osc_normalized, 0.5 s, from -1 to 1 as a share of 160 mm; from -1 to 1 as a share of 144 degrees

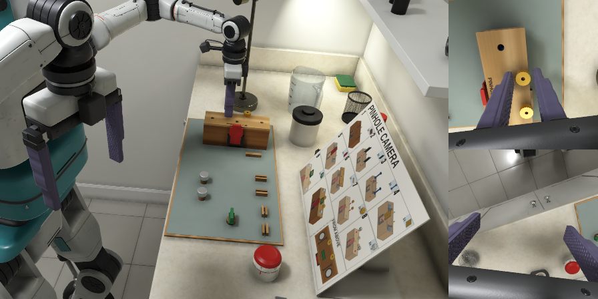R 312 -195 332, 0 0 -100, 29 96 0, 128. L 422 441 107, 0 0 -100, -23 97 0, 31. Base. Camera 612 -649 789, -14 78 -60, 97 23 8

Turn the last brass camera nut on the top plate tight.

[0.000, 0.000, 0.000, 0.000, 0.000, 0.000, -1.00, 0.002, -0.001, 0.005, 0.001, 0.000, 0.137, 0.99, 0.000, 0.000, 0.000]
